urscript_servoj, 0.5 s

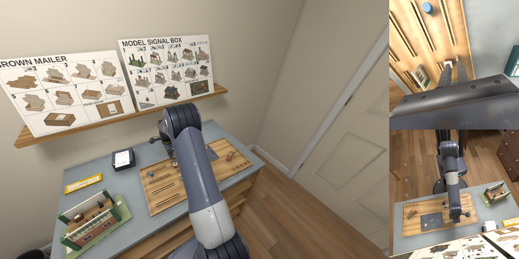R joints 6 52 69 0 59 -95, 597 -57 94, 0 0 -100, 100 -2 0, 16. Torso joints 516. Base. Camera 16 110 755, 68 -39 -62, -50 -87 0
servoj([0.1070, 0.9105, 1.2082, 0.0013, 1.0266, -1.6597])
rq_move(218)
set_torso([0.516])
set_base([0.000, 0.000, 0.0000])

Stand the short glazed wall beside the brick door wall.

servoj([0.1818, 0.9620, 1.1365, 0.0005, 1.0480, -1.7166])
set_base([0.000, 0.000, 0.0001])
